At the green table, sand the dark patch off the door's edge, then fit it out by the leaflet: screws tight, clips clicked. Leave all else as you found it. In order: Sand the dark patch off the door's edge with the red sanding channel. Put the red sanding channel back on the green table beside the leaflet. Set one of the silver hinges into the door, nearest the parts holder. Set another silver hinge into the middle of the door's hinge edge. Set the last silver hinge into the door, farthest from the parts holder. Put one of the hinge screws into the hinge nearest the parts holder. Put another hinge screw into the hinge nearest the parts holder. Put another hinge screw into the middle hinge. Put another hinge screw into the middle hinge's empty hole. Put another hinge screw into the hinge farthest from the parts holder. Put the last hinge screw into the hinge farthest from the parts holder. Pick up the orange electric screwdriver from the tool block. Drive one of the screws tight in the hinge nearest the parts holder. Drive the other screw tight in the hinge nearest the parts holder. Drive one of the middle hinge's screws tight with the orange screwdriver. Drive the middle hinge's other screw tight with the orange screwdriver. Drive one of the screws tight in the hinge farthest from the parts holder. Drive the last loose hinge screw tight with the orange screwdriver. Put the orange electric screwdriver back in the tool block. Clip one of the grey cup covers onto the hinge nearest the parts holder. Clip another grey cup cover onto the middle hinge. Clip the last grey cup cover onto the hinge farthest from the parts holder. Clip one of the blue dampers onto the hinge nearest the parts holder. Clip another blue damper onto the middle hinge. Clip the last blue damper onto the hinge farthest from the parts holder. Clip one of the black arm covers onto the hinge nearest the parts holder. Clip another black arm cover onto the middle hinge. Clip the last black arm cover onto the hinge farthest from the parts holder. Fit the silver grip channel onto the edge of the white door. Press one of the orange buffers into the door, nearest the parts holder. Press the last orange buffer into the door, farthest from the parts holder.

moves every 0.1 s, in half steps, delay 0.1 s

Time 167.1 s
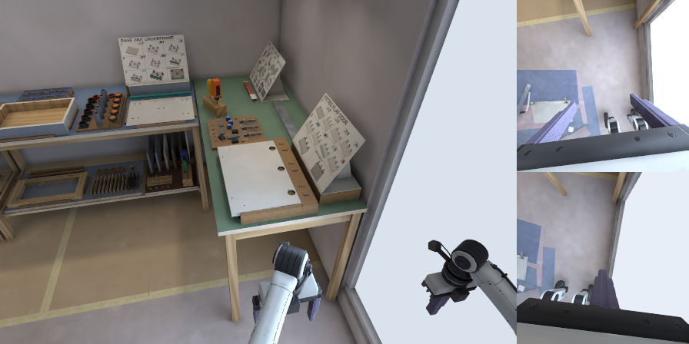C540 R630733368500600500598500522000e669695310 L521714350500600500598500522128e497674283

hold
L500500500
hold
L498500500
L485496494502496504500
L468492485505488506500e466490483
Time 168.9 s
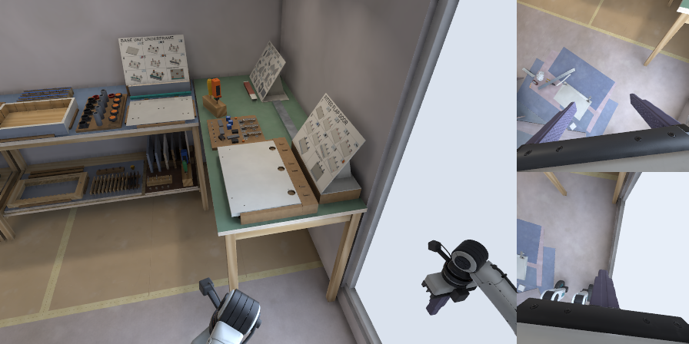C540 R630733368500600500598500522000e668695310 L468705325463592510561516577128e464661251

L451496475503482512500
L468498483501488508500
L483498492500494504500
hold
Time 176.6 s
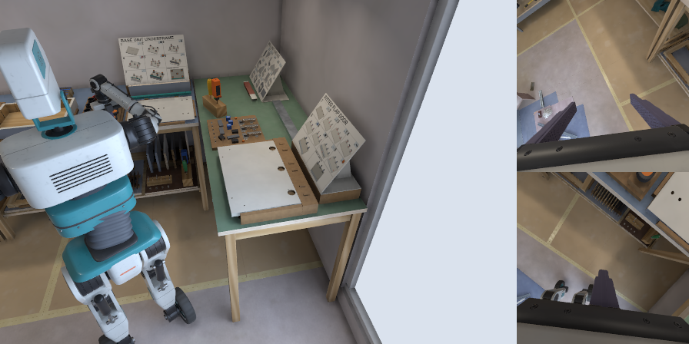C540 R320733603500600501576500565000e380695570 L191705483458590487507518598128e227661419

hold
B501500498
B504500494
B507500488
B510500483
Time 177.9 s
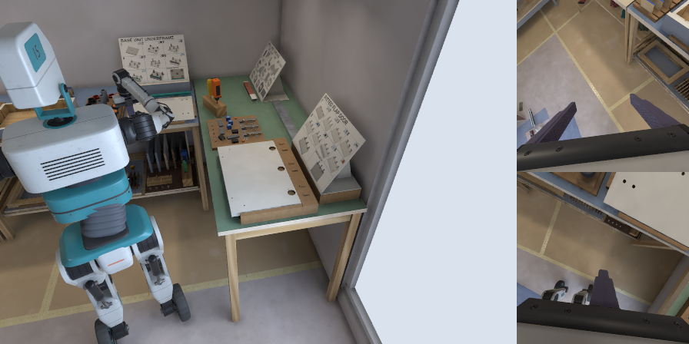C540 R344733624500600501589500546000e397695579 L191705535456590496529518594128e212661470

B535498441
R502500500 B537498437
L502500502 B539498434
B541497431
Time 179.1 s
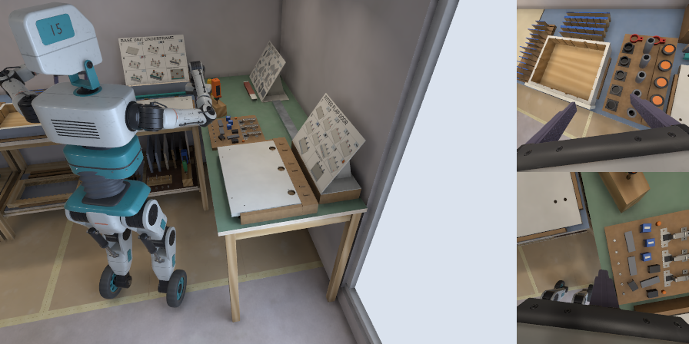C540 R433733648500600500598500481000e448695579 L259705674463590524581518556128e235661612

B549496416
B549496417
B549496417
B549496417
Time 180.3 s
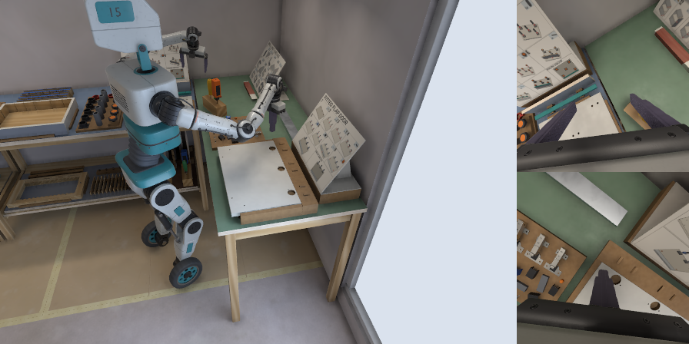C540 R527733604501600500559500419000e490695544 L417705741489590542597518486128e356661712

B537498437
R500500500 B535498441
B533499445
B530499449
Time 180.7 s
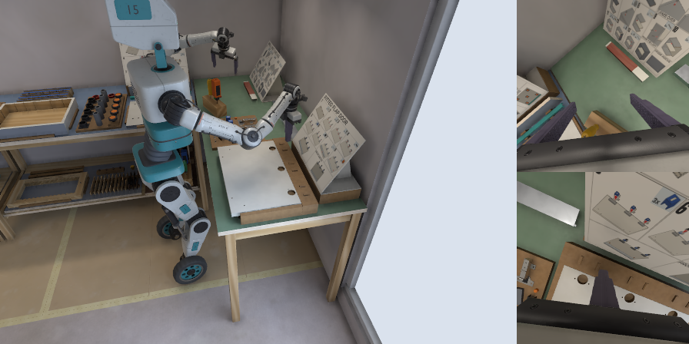C540 R544733582500600500542500409000e496695531 L462705738498590544593518468128e395661721

L498500500 B527499453
B525499458
B523499462
R500500502 B520499467
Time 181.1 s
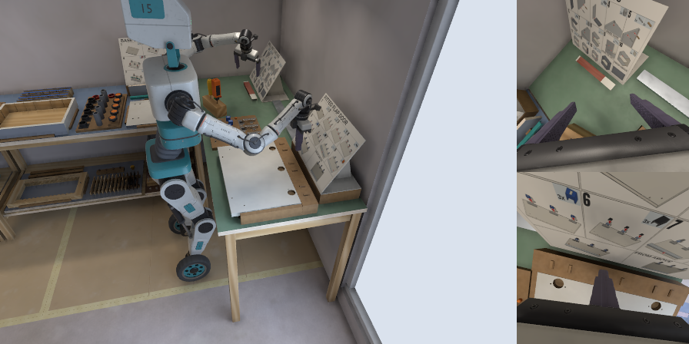C540 R553733564500600500529500404000e499695521 L494705731504590544587518455128e424661723

B516499472
L498498500 B513500477
B510500482
R500498504 L496500502 B508500488
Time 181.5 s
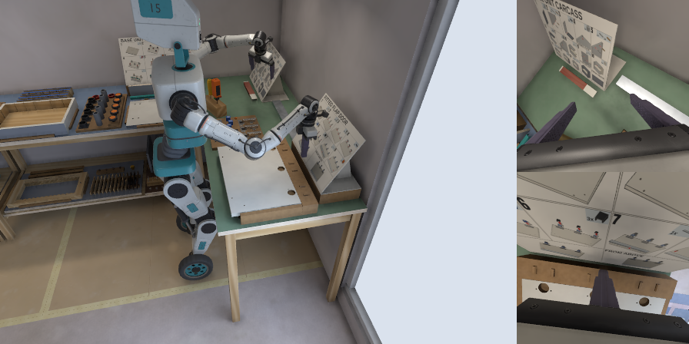C540 R557733553500600500521500402000e499695515 L512705724508590543583518448128e440661722

B505500493
hold
hold
R496494496e499494490 L492506519502494498460
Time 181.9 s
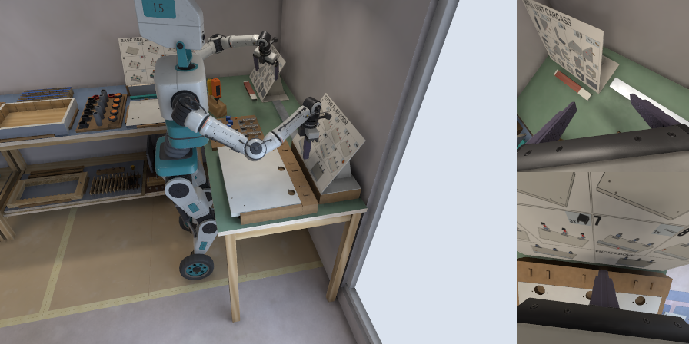C540 R558733551500600500519500402000e500695514 L516705723509590543582518446128e442661722

R489488493e499486476 L486516540506490495460
R479480488e496480462 L478524559507484493460
R470472481e493474452 L472528573507480491500
R461462474e490466443 L467532584509476491460
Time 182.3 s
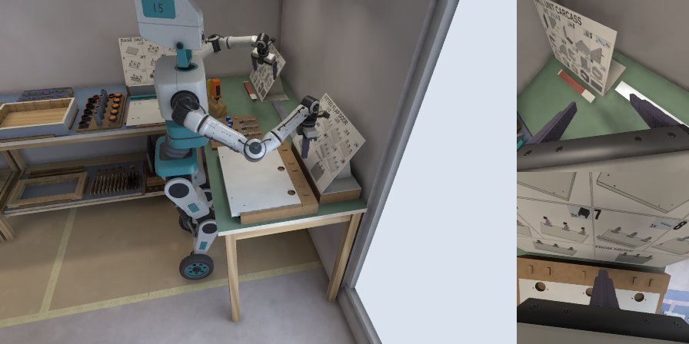C540 R555729549501600499519499402000e499691507 L512709733508588547588517455105e435663725

R453454471e485460437 L465536588511476491465
R446448466e481452434 L467536590513476491500
R440444462e475448432 L465536590513476491500
R437440460e471444435 L465538588511476491500
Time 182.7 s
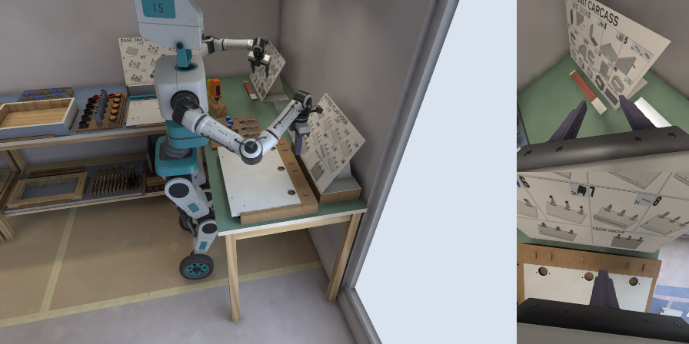C540 R544719543501600499519499402000e494681492 L504717753504583556596513474059e427666728

R437438460e467440439 L465538586511476491500
R437438460e464446445 L465540586513476493500
R437440460e460448450 L465540586513476493500
R444446464e461450456 L465542586513476493500
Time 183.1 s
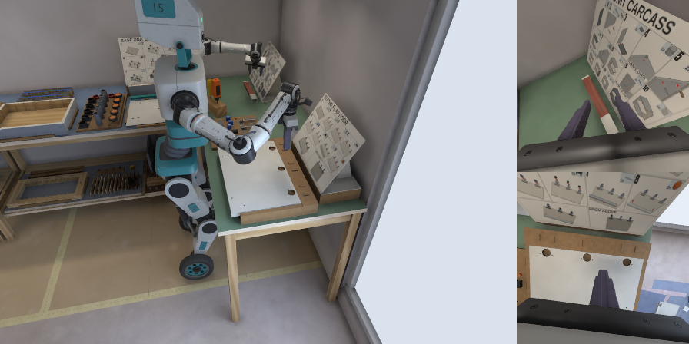C540 R530705534501600499519499402000e486668479 L496726772497578563599509493059e423668728

R450450469e462456466 L465544586513476495500
R459458474e469462475 L467546584513476495500
R468466479e471472477 L468544580513478495500
R476476486e480478486 L471542571513480495500
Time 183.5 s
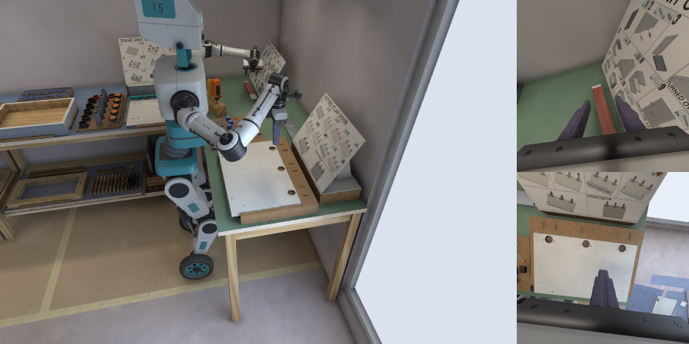C540 R519695527501600500519499402000e478660472 L489736792488571569599504513059e426672727

R485486492500500502500e487484491 L476538559512484497500
L486536536506490497500
R500498498 L496530515
L500518502
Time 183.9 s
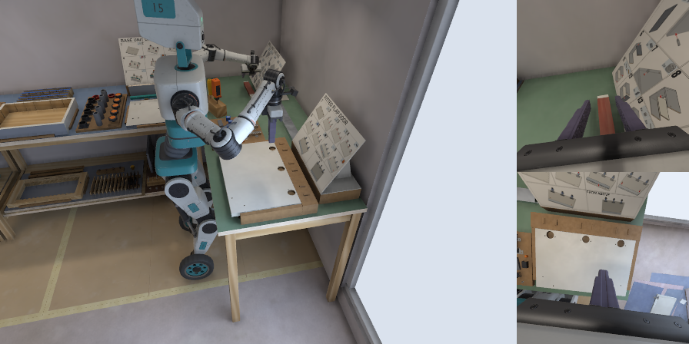C540 R517693526500600500519500402000e476658471 L484744803482567572597500524059e430676726

hold
hold
hold
hold
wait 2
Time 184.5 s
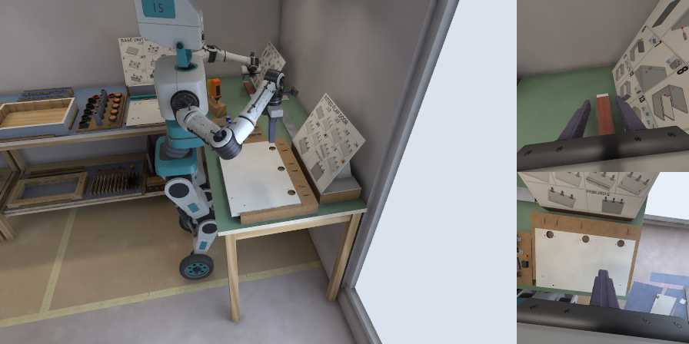C540 R517693526500600500519500402000e477658471 L484745803483567572597500523059e430676726

L502500500
hold
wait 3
Le506488501
Le508482501
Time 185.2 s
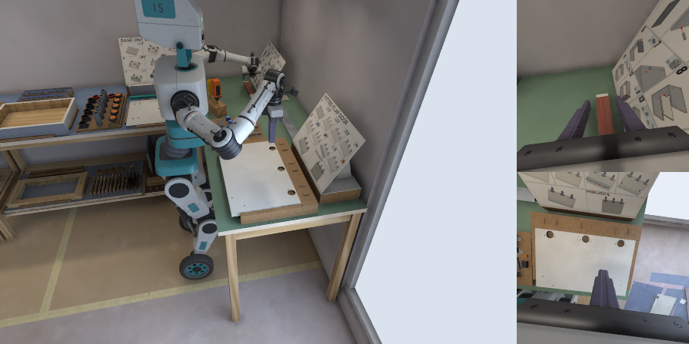C540 R517693526500600500519500402000e477658471 L484745803483567572597500523059e431675726

R500500500 L502498500e512480501
Le508480499
L500500500e508480499
Le510482499
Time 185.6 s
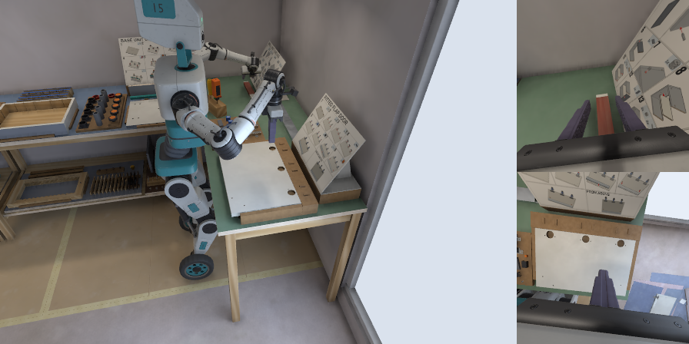C540 R517692526500600500519500402000e477658471 L484745803483567572597500524059e433671726

hold
hold
hold
L496514500
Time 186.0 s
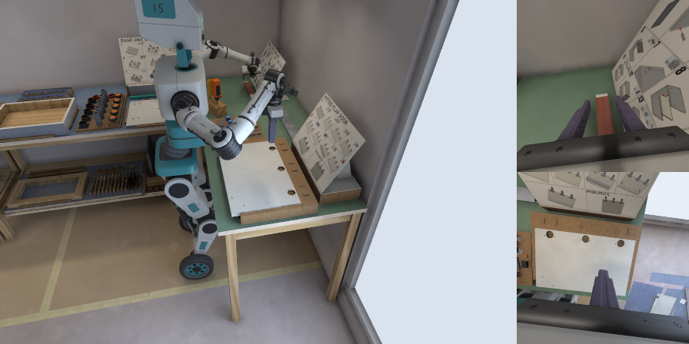C540 R517693526500600500519500402000e477658471 L484745803483567572597500523059e433670725

L494530503
L494542503
L496546502502500500500
L498544502
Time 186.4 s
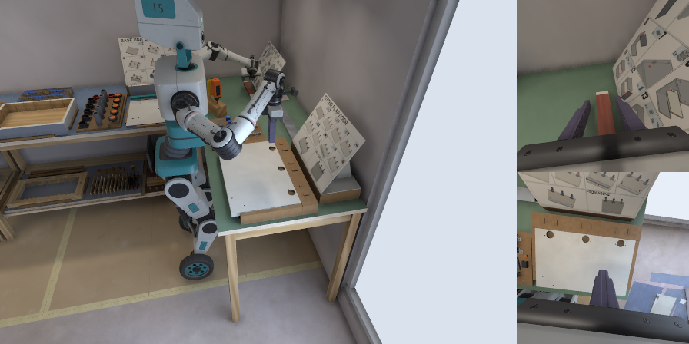C540 R517693526500600500519500402000e477658471 L483752803483567572597500524059e436674724

L500538500
L500532500
L500524500
L500512500
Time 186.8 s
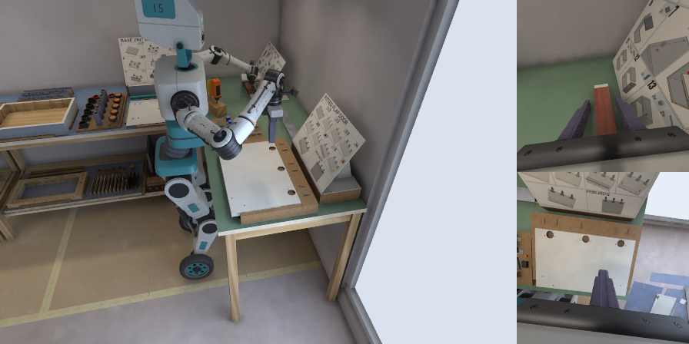C540 R517693526500600500519500402000e477658471 L483760803483567573597500524059e438678722

hold
hold
L500500500500500500460
L500500500500500500460
L500500500500500500460
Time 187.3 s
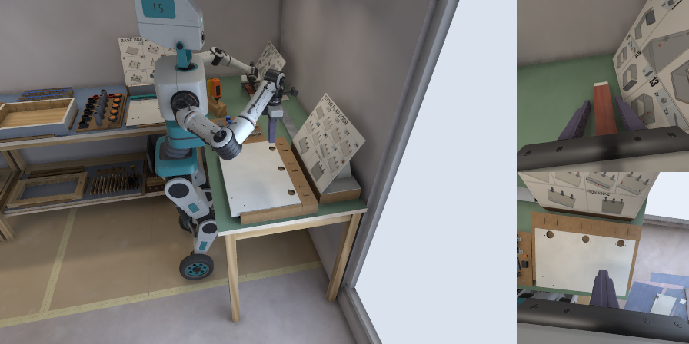C540 R517693526500600500519500402000e477658471 L483761803483567573597500524058e439678722

L500500500500500500460
L500500500500500500490
L500500500500500500490
L500500500500500500490
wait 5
L500482500
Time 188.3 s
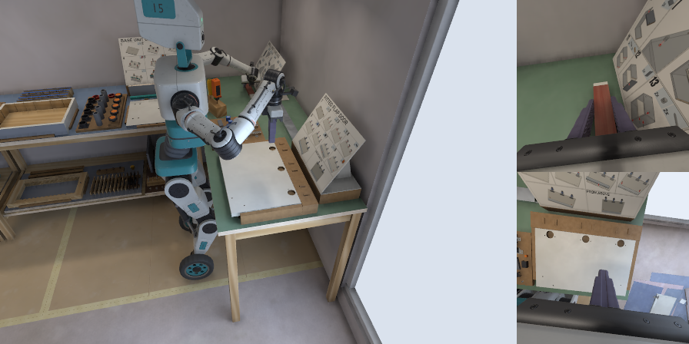C540 R517693526500600500519500402000e477658471 L483761803483567573597500524038e439678722

L500460500
L500438500
L498422500
L500410500e475456515
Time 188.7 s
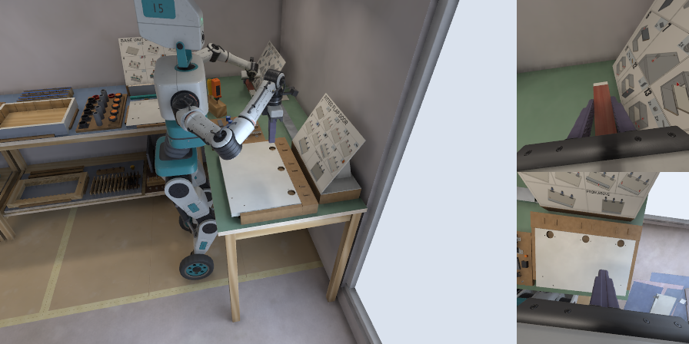C540 R517693526500600500519500402000e477658471 L483749803483567573597499523038e433672725

L501410494
L503434468
L506462439
L509484419500498502500
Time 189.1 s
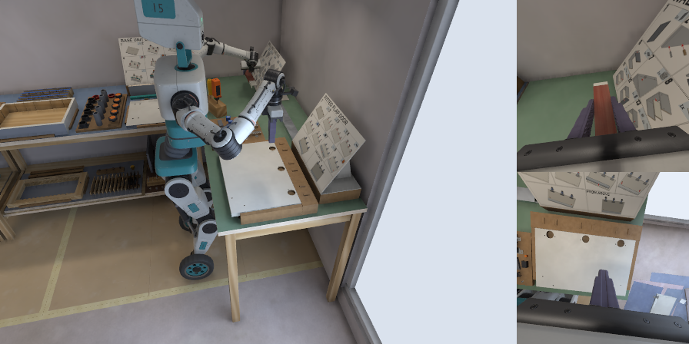C540 R517693526500600500519500402000e477658471 L484734796483567573597499523038e427665728

L511496410
L511502416
L509502429
L506502447
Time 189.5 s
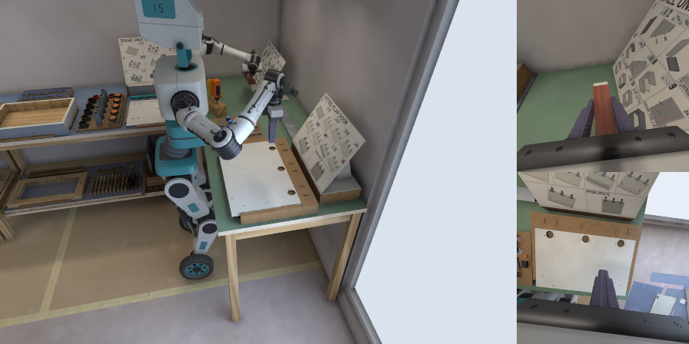C540 R517693526500600500519500402000e477658471 L486733778482566573597500524038e427664728

L504502465
L502502484
hold
hold
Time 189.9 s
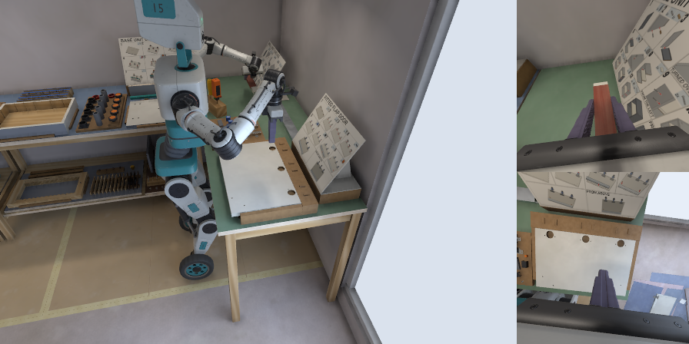C540 R517693526500600500519500402000e477658471 L487733773482567572597500524038e428664727

hold
hold
B497500498
B486500494
B471500489
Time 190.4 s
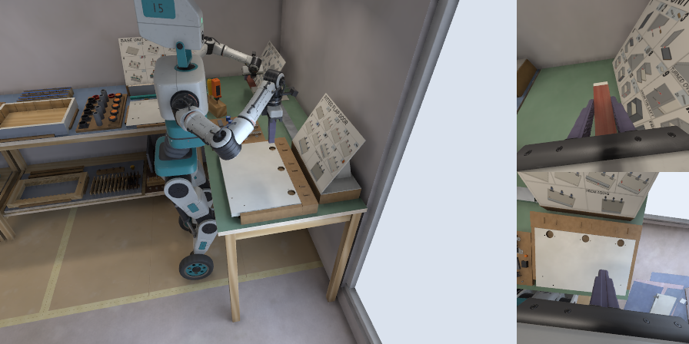C540 R515693525500600500519500402000e473658470 L486734773482567572597501523038e426665727

B458501484
B449501480
B444501478
L502498498 B444501478
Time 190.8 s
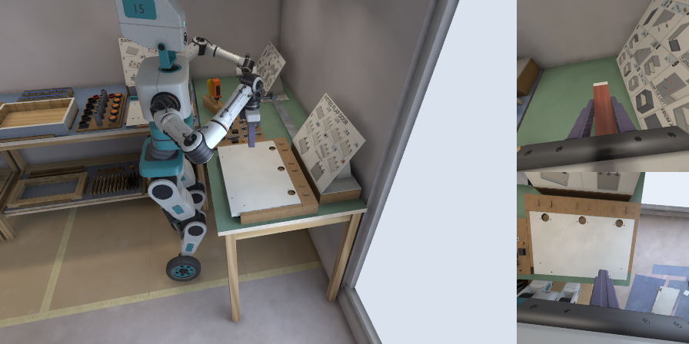C540 R489693515500600500513500401000e445658463 L475734764487567573598500518038e413665722

B450501481
L500500500 B460501484
B472500489
B487500494
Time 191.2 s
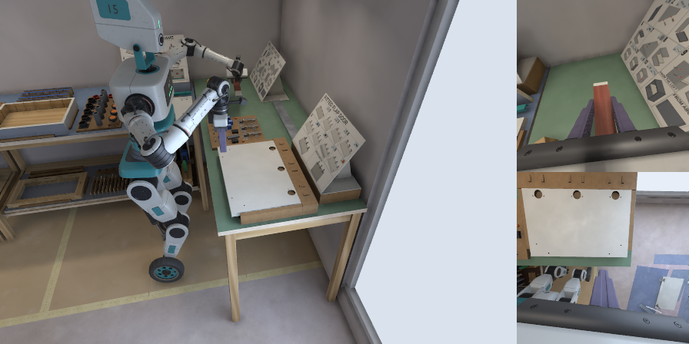C540 R466692508501600500508500400000e420658458 L465733757491567574599500512038e401665718

B500500493
B509500482
L504502500 B514500466
R500502496 B518499451
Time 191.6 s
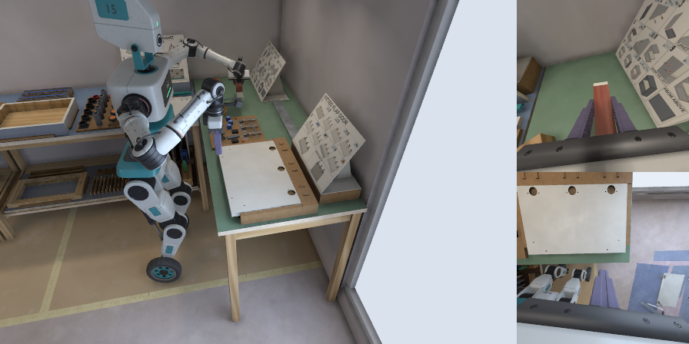C540 R464692502500600500502500400000e415658456 L477734751495567574600500507038e411665716

L504498496 B522499440
R500500498 Le502494500 B524498434
R500500500 B524498433
B523499437
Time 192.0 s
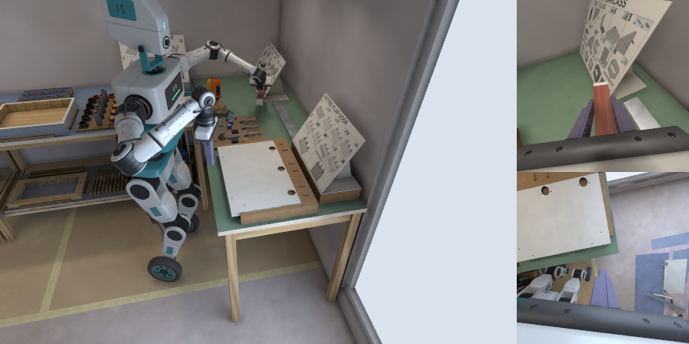C540 R456693484500600500482500402000e399658448 L519733725509567574599500487038e447664704

B520499446
L498500502498502498500 B516499457
B510500472
B504500488
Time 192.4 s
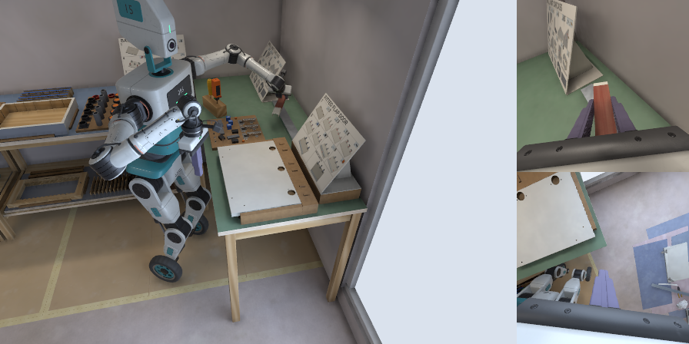C540 R449693472500600500469500405000e387658444 L544733702520567572596500473038e470664692

R500498504 L497500506500500500500
hold
hold
hold
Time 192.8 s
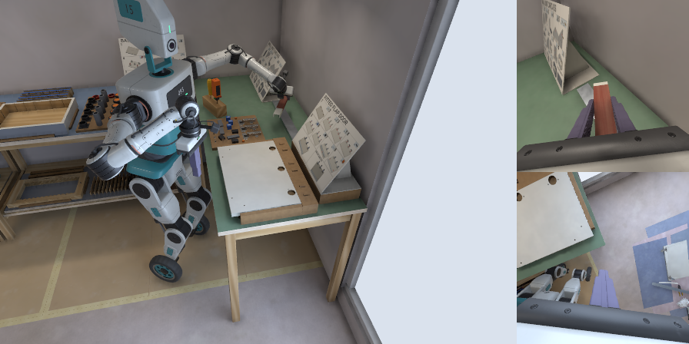C540 R449693472500600500469500405000e387658444 L544733703520567572596500473038e469664692

L493486491496502502500
L485474475492506505500
L468480449485510508500
L454496424479514512500
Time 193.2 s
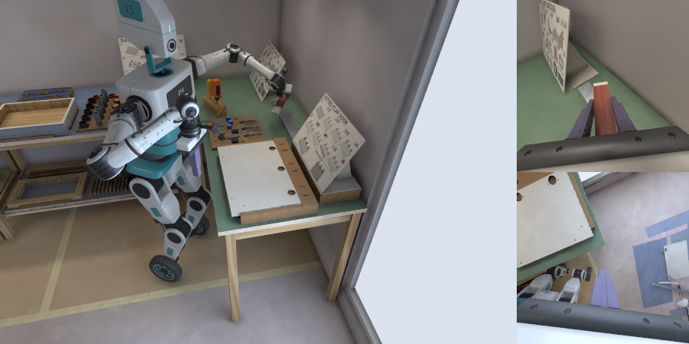C540 R449693472500600500469500405000e387658444 L540730697521572566595501468038e467663695

L444500411476518517500
L440502406474520517500
L439502404472520517500
L439500402472520519500
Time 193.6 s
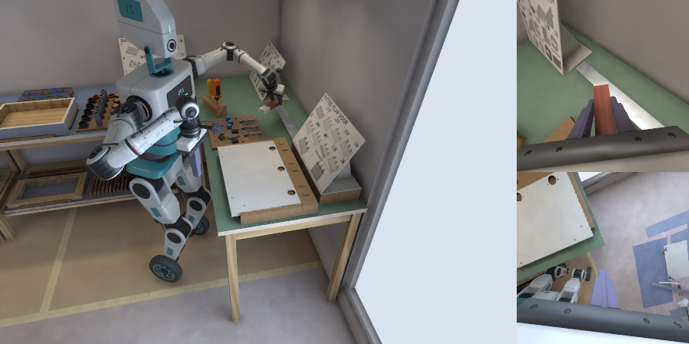C540 R449693472500600500469500405000e387658444 L527730677521585548588504454038e462662698

L437500402472520519500e492490503
L437500402472520519500
L437500402472518519500
L435500402474518521500
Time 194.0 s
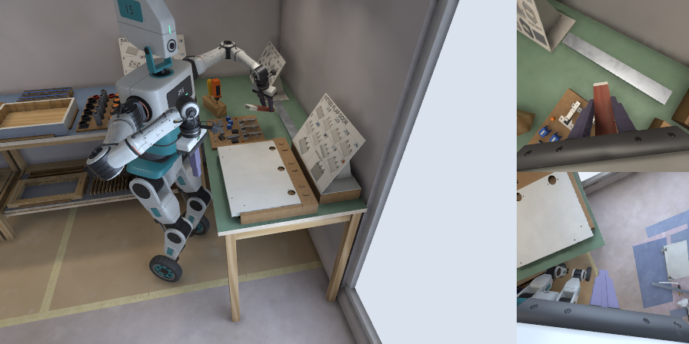C540 R449693472500600500469500405000e387658444 L513730655514595527580505440038e461661699

L435500400474520523500
L433500401474520523500
L433502403476520523500
L433502403478520524500e531492473
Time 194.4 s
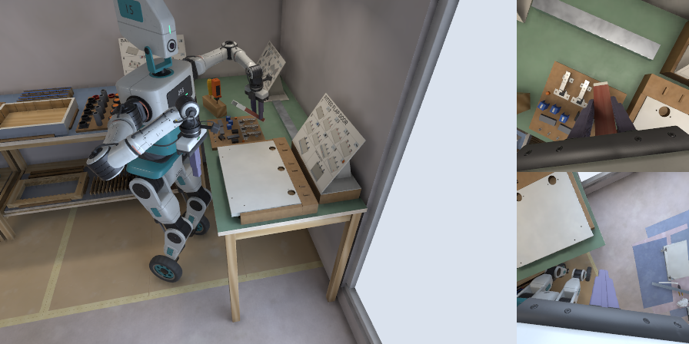C540 R449693472500600500469500405000e387658444 L499730634501600508568505427038e465661696

L433500403479520526500e533492472
L431500403479520526500e535496468
L430502405479520526500
L432500407481520528500
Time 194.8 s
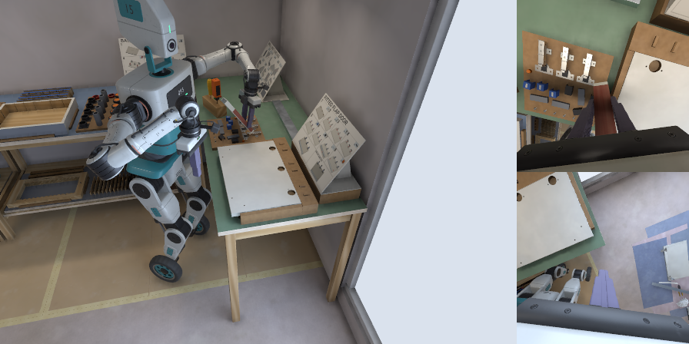C540 R449693472500600500469500405000e387658444 L481730610479598493553506415038e473660688

L432500407483518528500
L434500406483518528500
L432500409483520528500
L432498411485520528500
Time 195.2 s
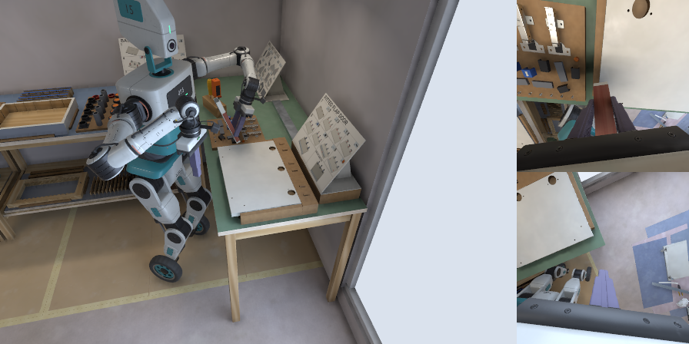C540 R449693472500600500469500405000e387658444 L468730592460591488540505409038e483663675

L432498411485520528500e537524428
L434502412483520528500e532526420
L441520420485518526500e524542423
L451542433488514521500
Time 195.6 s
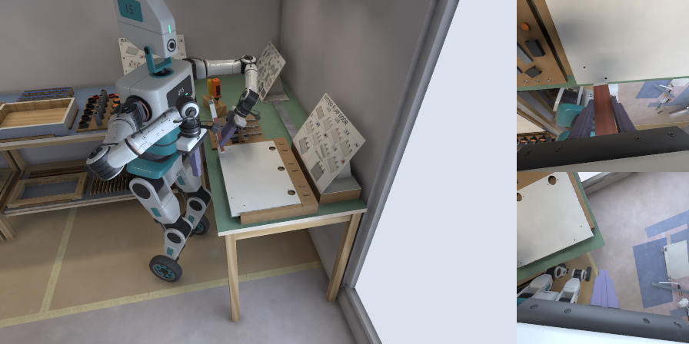C540 R449693472500600500469500405000e387658444 L454732573440579486525502403038e490670657

L470562461491508513500
L491572487
L506558499
L514536502
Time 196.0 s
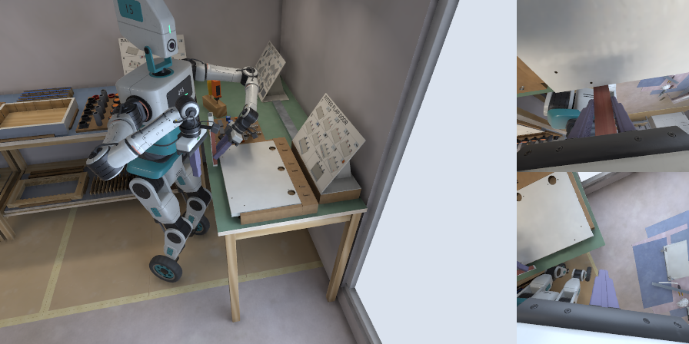C540 R449693472500600500469500405000e387658444 L450745568435574486521500402038e490680651

L519516506
L521504506
L515500504
hold
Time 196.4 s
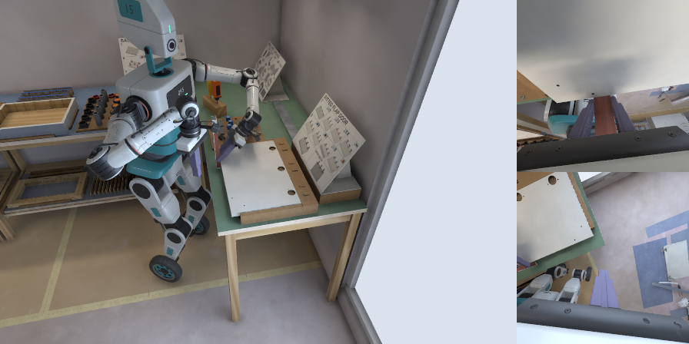C540 R449693472500600500469500405000e387658444 L453747569435574486521500402038e490680652

hold
hold
L509500487
L516500464
L525500437
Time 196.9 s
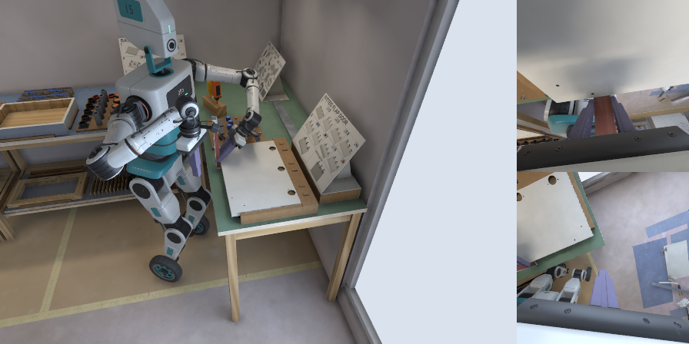C540 R448692472500600500469500405000e387658444 L454747567434574486521500402038e491681648

L530500418
L533500410
L532500408
L534500408
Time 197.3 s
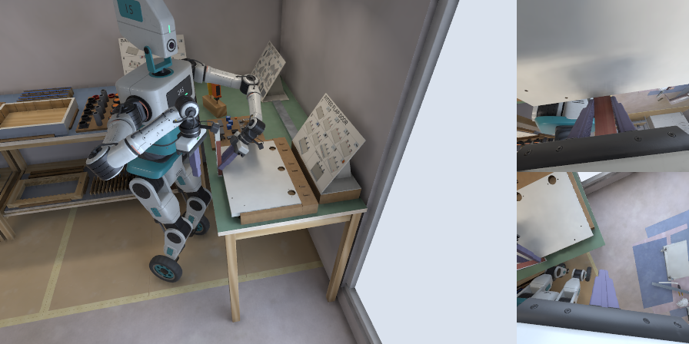C540 R448693472500600500469500405000e387658444 L458747549434573486521500402038e491683628

L534500408
L533500416
L531500428
L522500465
